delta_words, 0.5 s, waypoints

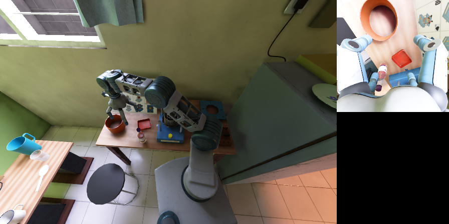R -286 603 454, 1 100 0, 94 -1 35, 140, tips 0 -80 157, 79 0 158, 0 79 157, -79 0 158. Base. Head -11 52. Camera 770, 0 79 61, 100 0 0

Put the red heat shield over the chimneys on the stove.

R left 101 down 63 ccw 1 open 1i500500500m500501500r499500500 B500500500 E501500
